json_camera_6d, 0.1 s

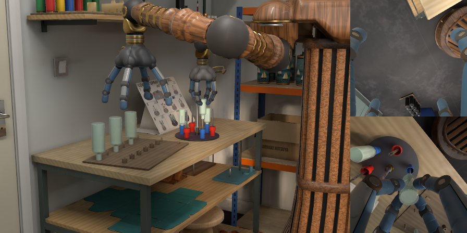R 137 -76 2274, 2 98 22, -50 20 -84, 30, tips 0 -24 179, 25 0 179, 0 26 178, -25 0 179. L -127 -56 1507, 0 98 18, 27 -18 95, 195, tips 0 110 179, 110 0 179, 0 -110 179, -110 0 179. Base. Camera 1357, 0 -98 -18
{"right": {"position": [0.137, -0.076, 2.274], "rotation": [0.864, 0.092, -0.495, -0.503, 0.202, -0.840], "gripper": 0.030, "thumb": [0.000, -0.024, 0.179], "index": [0.025, 0.000, 0.179], "middle": [0.000, 0.026, 0.178], "ring": [-0.025, 0.000, 0.179]}, "left": {"position": [-0.127, -0.056, 1.507], "rotation": [-0.962, -0.048, 0.267, 0.272, -0.176, 0.946], "gripper": 0.195, "thumb": [0.000, 0.110, 0.179], "index": [0.110, 0.000, 0.179], "middle": [0.000, -0.110, 0.179], "ring": [-0.110, 0.000, 0.179]}, "base": [0.000, 0.000, 0.000]}

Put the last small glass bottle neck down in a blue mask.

{"right": {"position": [0.137, -0.055, 2.278], "rotation": [0.864, 0.098, -0.494, -0.503, 0.198, -0.841], "gripper": 0.015, "thumb": [0.000, -0.014, 0.174], "index": [0.010, 0.000, 0.171], "middle": [0.000, 0.012, 0.172], "ring": [-0.009, 0.000, 0.171]}, "left": {"position": [-0.127, -0.056, 1.507], "rotation": [-0.962, -0.049, 0.267, 0.272, -0.176, 0.946], "gripper": 0.195, "thumb": [0.000, 0.110, 0.179], "index": [0.110, 0.000, 0.179], "middle": [0.000, -0.110, 0.179], "ring": [-0.110, 0.000, 0.179]}, "base": [0.000, 0.000, 0.000]}
